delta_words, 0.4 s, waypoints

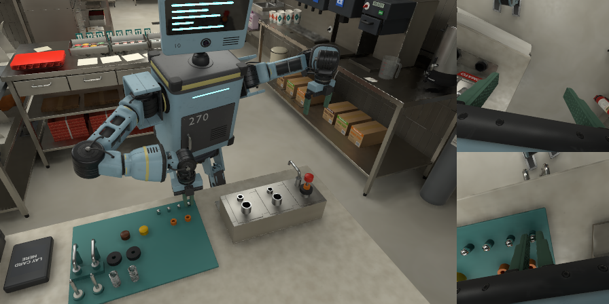R -142 874 825, 0 100 0, 94 0 34, 12. L 384 610 1130, 0 100 0, 84 0 54, 110. Base. Camera 906, 1 60 80, 100 -2 0

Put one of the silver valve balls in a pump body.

R right 4 up 24 close 12 L right 0 B500500500
